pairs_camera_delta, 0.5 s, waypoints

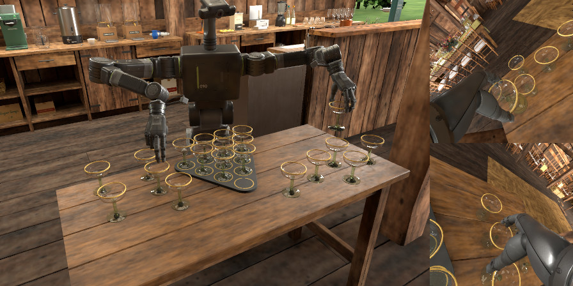R -195 33 1179, 2 90 44, 3 44 -90, 96, tips 16 -12 123, 24 106 124, 6 106 125, -10 40 66, -21 39 60. L 527 -157 1331, 3 90 43, -40 -39 83, 81, tips 15 -1 126, 24 -98 126, 5 -97 126, -10 -42 56, -22 -41 51. Base. Camera 1423, -2 -90 -43

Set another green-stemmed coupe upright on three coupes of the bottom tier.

R: position x=-20 y=+32 z=-29 rotation rx=-0.7 ry=-9.5 rz=-5.1 thumb thumb_x=+0 thumb_y=+0 thumb_z=+0 index index_x=+0 index_y=+0 index_z=+0 middle middle_x=+0 middle_y=+0 middle_z=+0 ring ring_x=+0 ring_y=+0 ring_z=+0 little little_x=+0 little_y=+0 little_z=+0 | L: position x=-110 y=+19 z=-57 rotation rx=+0.5 ry=+15.4 rz=+7.6 grip=-14 thumb thumb_x=+1 thumb_y=-38 thumb_z=-2 index index_x=-2 index_y=+23 index_z=+2 middle middle_x=+0 middle_y=+21 middle_z=-2 ring ring_x=+0 ring_y=+1 ring_z=+1 little little_x=+1 little_y=+1 little_z=+1 | base forward=+0 left=+0 turn_left=+0.0
